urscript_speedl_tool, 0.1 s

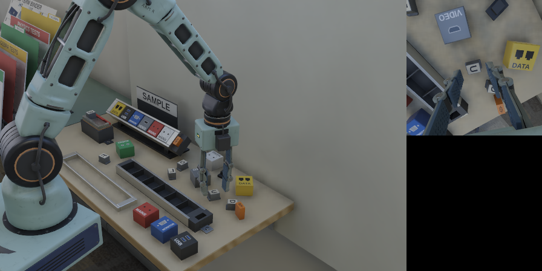R 41 698 1023, 0 100 0, 94 0 34, 47. Base. Camera 744, 1 48 88, 100 -2 0

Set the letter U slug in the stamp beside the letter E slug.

speedl(in_tool([0.000, 0.000, 0.027, 0.00, 0.00, 0.00]), a=5)
rq_move(169)
set_base([0.000, 0.000, 0.00])
